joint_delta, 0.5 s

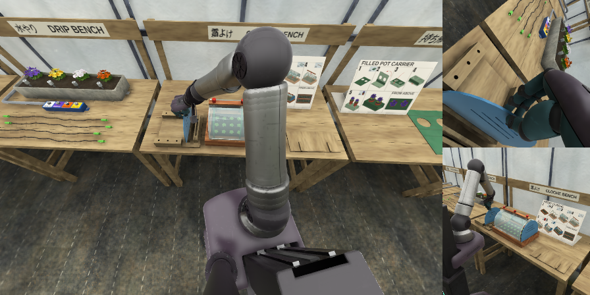R joints -4 34 13 100 54 22 -117, 579 207 186, 33 -8 -94, 24 97 0, 0, tips 15 39 124, 25 53 126, 6 53 125, -10 40 60, -21 40 55. Torso joints 738. Base. Camera 8 140 787, 50 -11 -86, -21 -98 0

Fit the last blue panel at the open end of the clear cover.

R484475478496477525538500t502518493i497491496m500491496r500501496l500501497 B500500500
